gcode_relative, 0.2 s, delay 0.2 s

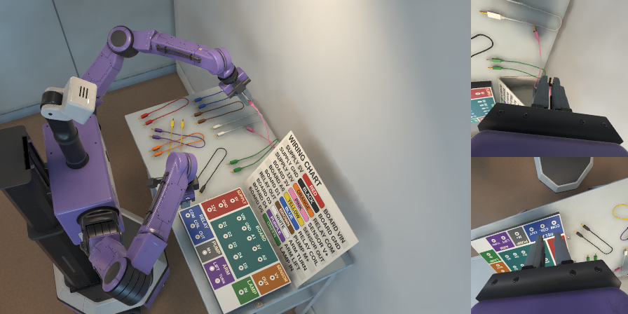R 331 -185 183, 0 0 -100, 0 100 0, 22. L 650 121 214, 50 -24 -84, 86 27 43, 10. Base. Camera 206 -811 1454, 22 49 -84, 95 -32 6

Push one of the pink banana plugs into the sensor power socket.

T2 G91 G1 X1.3 Y0.9 Z42.4 A-0.1 B-3.8 C-1.6 S0.0
